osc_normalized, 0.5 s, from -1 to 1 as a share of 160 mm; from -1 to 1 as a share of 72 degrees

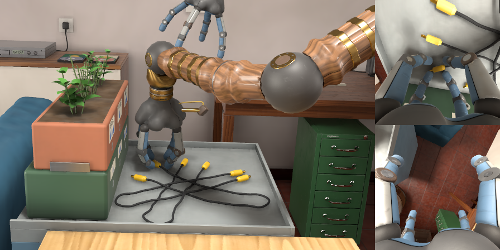R 713 -341 289, 32 -5 -95, -22 -98 -2, 195, tips 0 -110 179, 109 0 179, 0 109 179, -109 0 179. L 733 73 25, 4 -15 -99, -84 53 -11, 43, tips 0 31 179, 30 0 179, 0 -31 179, -31 0 179. Camera 495 1308 510, 13 -95 -30, -99 -14 3

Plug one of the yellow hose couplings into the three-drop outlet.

[0.000, 0.000, 0.000, 0.000, 0.000, 0.000, -1.00, 0.000, 0.000, 0.000, 0.000, 0.000, 0.000, 0.000, 0.000, 0.000, 0.000, 0.000, 0.000, 0.026, 0.003, 0.143, 0.004, 0.007, -0.007, 0.74, 0.000, -0.062, -0.029, -0.089, 0.000, -0.037, -0.001, 0.085, -0.035, 0.088, 0.001, -0.036]
